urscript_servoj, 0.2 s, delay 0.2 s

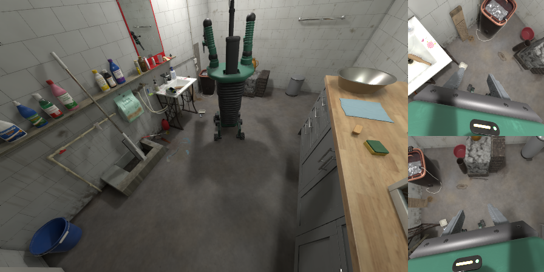R joints 8 7 -2 110 -1 44 2, 505 -278 1089, 32 -7 -94, -21 -98 0, 65. L joints 52 9 45 110 -12 45 10, 506 287 1086, 32 7 -94, 21 -98 0, 65. Torso joints 637. Base. Camera -1736 205 1648, 70 9 -71, 3 -100 -9
servoj([0.1454, 0.1148, -0.0352, 1.9150, -0.0116, 0.7753, 0.0420]) # right
rq_move(104) # right
servoj([0.9101, 0.1648, 0.7897, 1.9156, -0.2022, 0.7768, 0.1803]) # left
rq_move(105) # left
set_torso([0.637])
set_base([0.000, 0.000, 0.0000])

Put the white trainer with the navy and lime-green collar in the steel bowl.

servoj([0.1475, 0.1162, -0.0357, 1.9147, -0.0073, 0.7727, 0.0366]) # right
servoj([0.9045, 0.1676, 0.7887, 1.9131, -0.2101, 0.7790, 0.1892]) # left
set_base([-0.040, 0.048, 0.1704])
